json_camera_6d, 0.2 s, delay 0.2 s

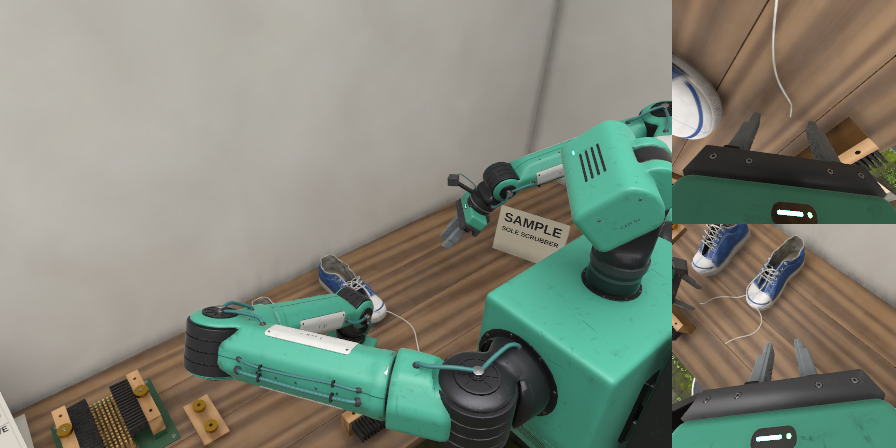R 283 39 1392, -51 67 54, 7 -59 80, 30. L 34 355 1276, -1 85 53, 91 22 -35, 68. Base. Camera 1073, -3 -81 -59
{"right": {"position": [0.283, 0.039, 1.392], "rotation": [-0.858, -0.445, -0.256, 0.069, -0.594, 0.802], "gripper": 0.030}, "left": {"position": [0.034, 0.355, 1.276], "rotation": [0.409, -0.479, 0.776, 0.912, 0.220, -0.345], "gripper": 0.068}, "base": [0.000, 0.000, 0.000]}

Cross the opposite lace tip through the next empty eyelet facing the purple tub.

{"right": {"position": [0.284, 0.039, 1.392], "rotation": [-0.858, -0.445, -0.256, 0.069, -0.594, 0.802], "gripper": 0.030}, "left": {"position": [0.038, 0.363, 1.277], "rotation": [0.409, -0.479, 0.777, 0.913, 0.219, -0.345], "gripper": 0.029}, "base": [0.000, 0.000, 0.000]}
